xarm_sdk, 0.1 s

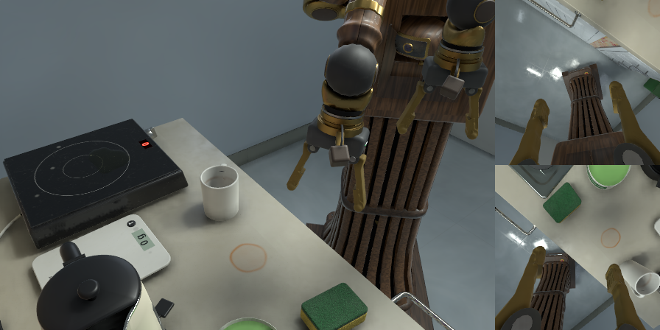R 555 -208 178, 11 -7 -99, -27 -96 3, 100. L 430 -27 244, 0 0 -100, 0 -100 0, 100. Camera 1098 -240 630, -79 -15 -60, -17 98 -1
right.set_servo_cartesian([554.7, -208.5, 177.7, 178.0, -7.2, -15.2])
right.set_gripper_position(850)
left.set_servo_cartesian([430.0, -26.8, 244.4, -179.9, 0.0, 0.0])
left.set_gripper_position(850)

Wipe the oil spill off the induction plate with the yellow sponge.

right.set_servo_cartesian([612.5, -171.3, 149.3, 178.7, -14.2, -26.3])
left.set_servo_cartesian([429.9, -26.8, 244.2, -179.9, 0.0, 0.0])
